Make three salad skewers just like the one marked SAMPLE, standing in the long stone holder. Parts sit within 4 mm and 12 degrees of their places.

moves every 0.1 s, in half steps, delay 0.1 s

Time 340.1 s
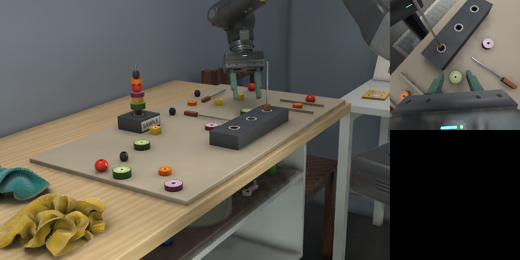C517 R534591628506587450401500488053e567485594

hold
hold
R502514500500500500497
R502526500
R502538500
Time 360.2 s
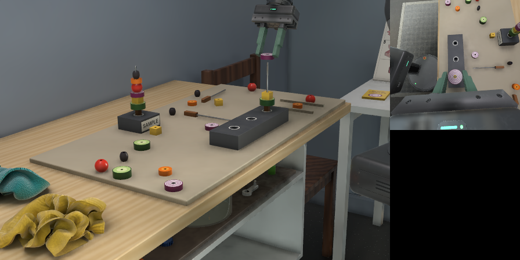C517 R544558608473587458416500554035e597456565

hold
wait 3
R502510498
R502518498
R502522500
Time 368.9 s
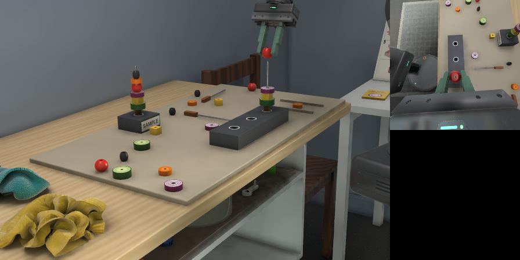C517 R544557607473587458416500554028e597456564

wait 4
R502502500
hold
hold
R502502498
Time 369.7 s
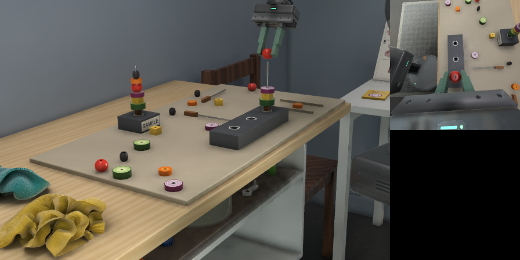C517 R544557608473587458416500554028e597456564

hold
R502504498
R502510498
R502520498
R502530498
R500540498
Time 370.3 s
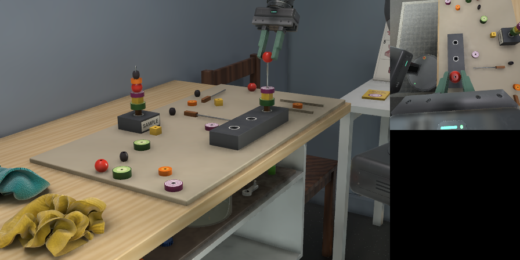C517 R544560607473587458416500554028e596457565

R500558500
R502570500
R502560500
R502542498500500500513
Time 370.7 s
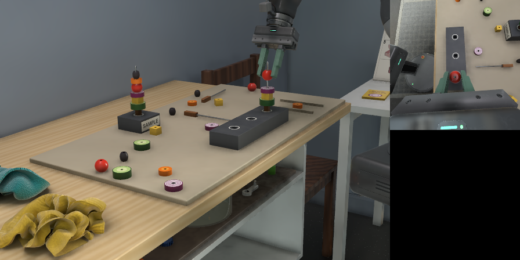C517 R544574608473587458416500554028e591461572

R502522498
hold
hold
hold
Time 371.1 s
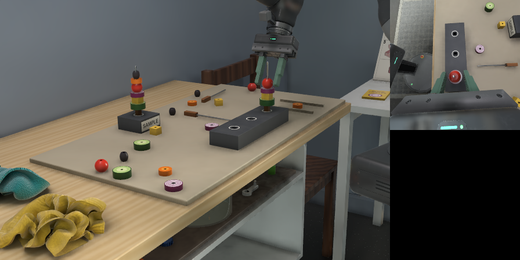C517 R544577608473586458416500554041e589462574

hold
R509490511
R521482528
R537486551
R548498566502500500503
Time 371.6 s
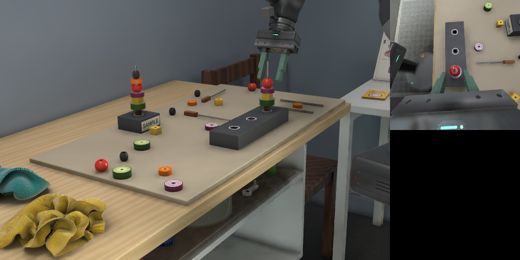C517 R548574614473587458416500554041e592462576

R555520573
R557538575500500500500
R557546575
R557546571
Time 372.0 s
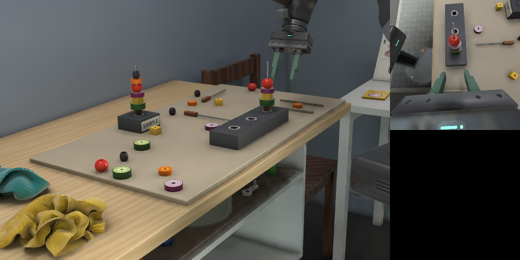C517 R559579628473586458416500554044e593466585

R552542562
R543536552
R530532537
R518530524
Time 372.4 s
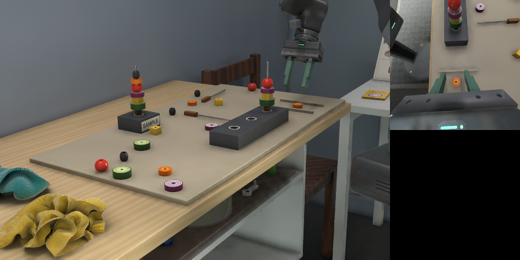C517 R570587641473586458416500554044e596474598

R509520511
R504512502
hold
hold
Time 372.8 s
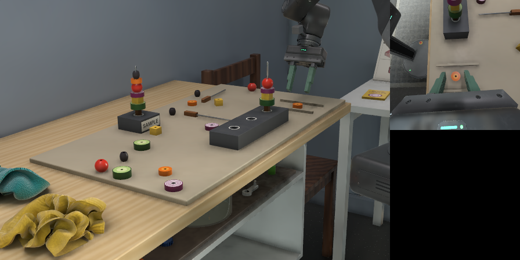C517 R572591644473587458416500554044e596477602

hold
hold
hold
R498500496
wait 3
R500514498500500500497
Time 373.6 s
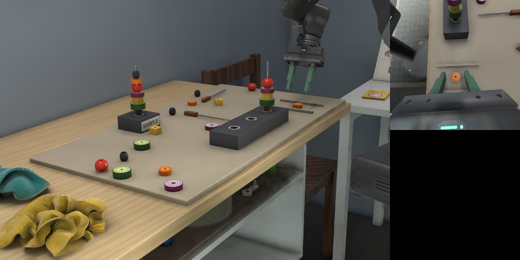C517 R571591644473587458416500554044e596477602

R500528498
R500540498
R500542498
R500536498500500500497
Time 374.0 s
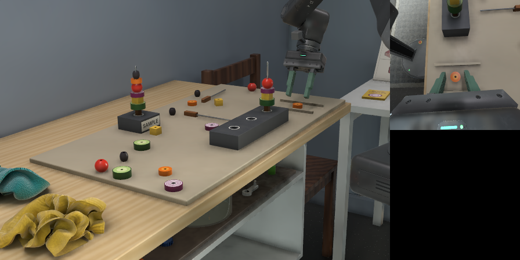C517 R571596644473587458416500554041e595480605

R500526498
R500512498502500500497
hold
hold
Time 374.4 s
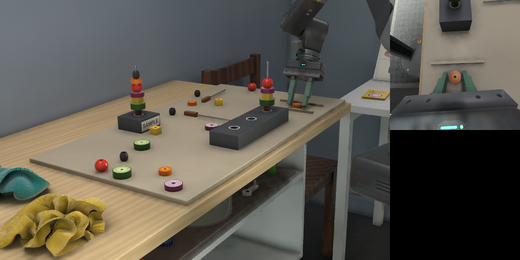C517 R571602644473587458416500554035e594482608

R500502498500500500497
hold
R500502498500500500497
hold
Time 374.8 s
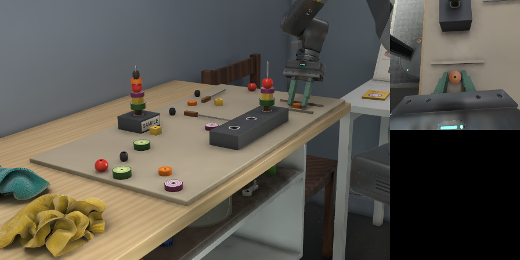C517 R571602644473587458416500554032e594482607

R500500498500500500497
hold
hold
hold
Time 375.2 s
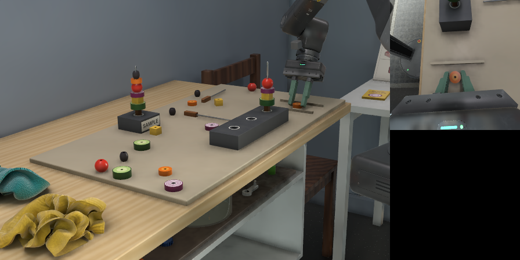C517 R571602644473587458416500554027e594482607

R500482498
R497462494500502500500
R488440481
R479426470500504500500
R470422457500508500500
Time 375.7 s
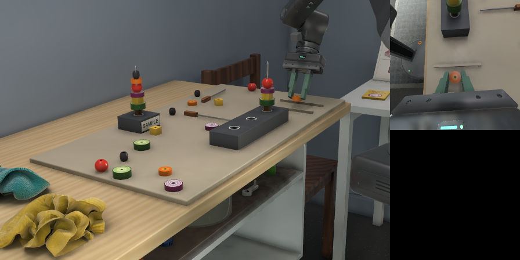C517 R569592641473587458416500555027e595475599

R465424447500510500500
R461426445500508500500
R461426445500508502500
R461426443500510502500
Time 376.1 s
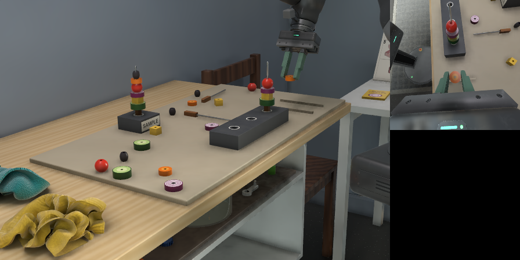C517 R561575631470587461420500560027e597464583

R459426442498510500500
R456432440498508500500
R456442440500508500500
R458460440500506500500
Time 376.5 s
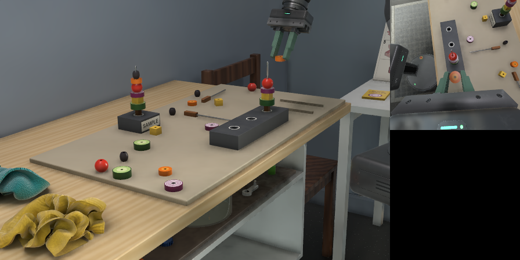C517 R552559618467587463425500566027e600456567

R463480445
R472504460498502502500
R484518477
R493518491
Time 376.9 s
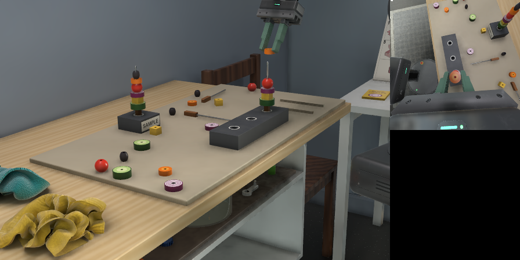C517 R545555609466587463426500568027e600455561

R498512496500500500500
R500506498
hold
hold
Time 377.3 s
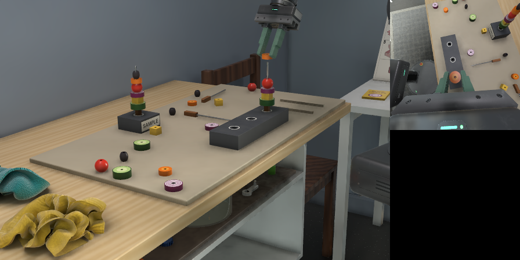C517 R543558607466587463427500568027e599455562

hold
hold
R502502500
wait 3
R502508498
R502516498
R502522500
